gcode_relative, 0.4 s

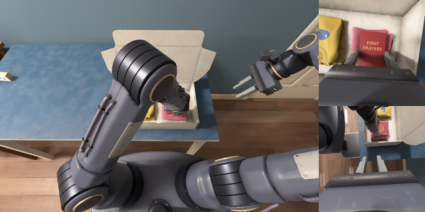R 368 -303 270, 0 50 -87, 100 1 0, 30. L 420 -80 51, 41 0 -91, -1 -100 0, 74. Base. Head 0 60. Camera 39 -2 738, 50 0 -87, 0 -100 0

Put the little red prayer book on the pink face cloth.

T2 G91 G1 X-0.1 Y0.5 Z-5.2 A0.0 B0.0 C0.0 S67.6
